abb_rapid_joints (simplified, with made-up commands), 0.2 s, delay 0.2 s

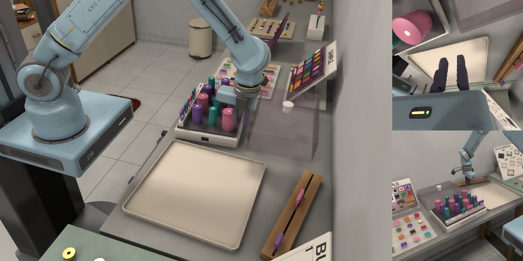R joints -26 41 -16 97 2 51 84, 582 140 129, 0 0 -100, 100 -9 0, 19. Torso joints 536. Camera 692 -574 633, -26 75 -61, 94 33 0
MoveAbsJ [-25.8,41.3,-16.2,96.9,2.1,51.4,83.7], v10, fine, tool0;
g_MoveTo 18.8;
Set_torso [536.0];

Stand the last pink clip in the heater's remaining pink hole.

MoveAbsJ [-16.8,50.4,-17.0,80.1,0.0,60.8,78.1], v400, fine, tool0;
